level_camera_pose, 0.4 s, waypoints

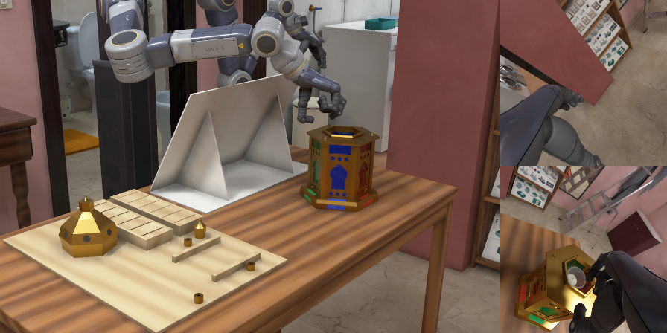R 165 364 1350, 11 99 -4, 95 -10 30, 23, tips 16 21 106, 16 73 108, 6 44 70, -10 41 60, -21 39 55. L 213 382 2181, 0 100 0, -88 0 -47, 96, tips 15 12 123, 21 -106 124, 4 -106 125, -13 -107 122, -28 -104 102. Base. Camera 553, 0 33 94, 100 -1 0
R541591588511599496595490530023t500500500i500500500m500500500r500500500l500500500 L553596795500600500412500453096t500500500i500500500m500500500r500500500l500500500 B500500500

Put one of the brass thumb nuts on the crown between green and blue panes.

R541588587511599497595490530023i500499500m500499504r500499505l500500503
